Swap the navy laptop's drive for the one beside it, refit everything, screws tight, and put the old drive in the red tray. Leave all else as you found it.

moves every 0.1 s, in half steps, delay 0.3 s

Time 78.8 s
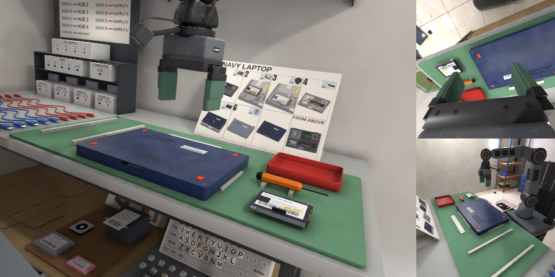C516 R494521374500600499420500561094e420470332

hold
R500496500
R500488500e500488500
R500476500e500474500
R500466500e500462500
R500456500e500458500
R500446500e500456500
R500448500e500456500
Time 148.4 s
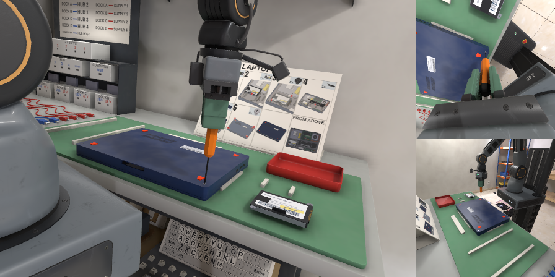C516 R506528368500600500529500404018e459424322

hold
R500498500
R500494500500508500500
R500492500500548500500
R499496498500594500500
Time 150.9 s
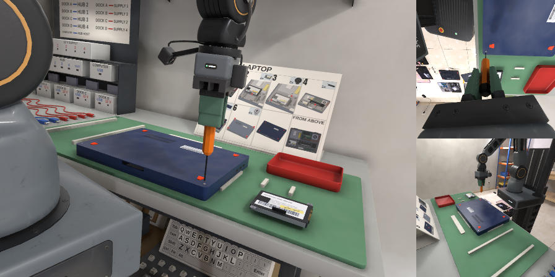C516 R505527368500600500547500588018e459424322

R500500500500622500500
R502500499502622499500
R502500499502624499500
R500500500501616502500
R500504500501574502500
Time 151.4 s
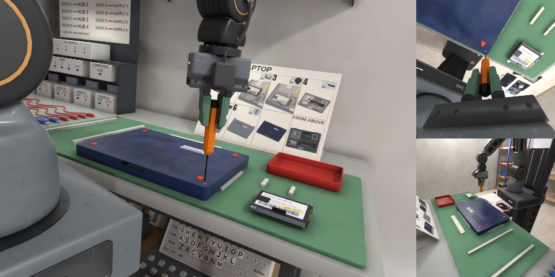C516 R506527368500600500600500497018e459424322

R500508500500520500500
R500508500499454498500
R500504500499406498500
R500504500500382500500
R500504500500376500500
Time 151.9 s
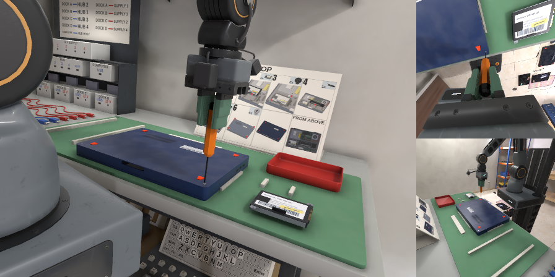C516 R506528368500600500590500456018e459424322

R500506500500374500500
R498506501499374498500
R500506500499376498500
R499506498500376500500
R499506498500374500500
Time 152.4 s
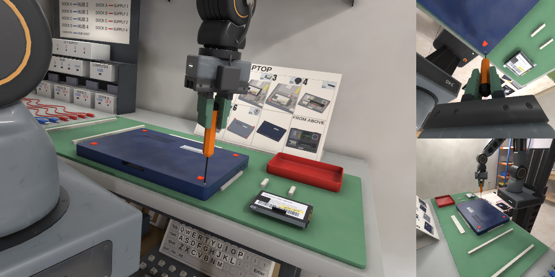C516 R506528368500600500580500560018e459424322

R499506498500374500500
R500506500497374499500
R502504499497376499500
R502504499500376500500
R501506497500376500500
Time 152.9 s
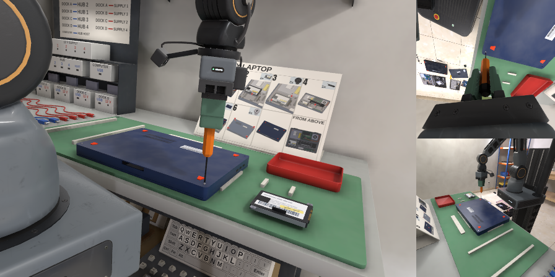C516 R505528368500600500481500598018e459424322

R500506500499374498500
R500506500499374498500
R502504499499374498500
R502504499500376500500
R500504500499376498500
